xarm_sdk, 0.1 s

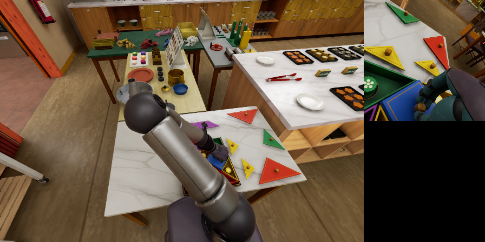R 359 -112 76, 0 -4 -100, -25 -97 4, 9, tips 15 33 124, 23 58 125, 6 56 125, -10 42 56, -22 41 51. Base. Camera 18 143 825, 64 -10 -76, -16 -99 0
arm.set_servo_cartesian([359.0, -111.7, 76.4, 177.7, -0.8, -14.3])
arm.set_gripper_position(83)
arm.move_thumb(15.2, 32.8, 123.8)
arm.move_index(23.4, 58.1, 125.4)
arm.move_middle(6.0, 56.3, 125.1)
arm.move_ring(-9.9, 42.1, 56.0)
arm.move_little(-21.7, 41.1, 50.9)
base.move(0.0, 0.0, 0.0)

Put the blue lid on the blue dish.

arm.set_servo_cartesian([359.1, -111.5, 72.1, 177.8, -0.9, -14.3])
arm.set_gripper_position(0)
arm.move_thumb(15.5, 41.9, 121.0)
arm.move_index(22.6, 53.9, 123.4)
arm.move_middle(5.6, 51.2, 122.6)
arm.move_ring(-10.4, 41.6, 56.5)
arm.move_little(-21.0, 40.3, 51.6)
base.move(-0.1, 0.2, 0.0)
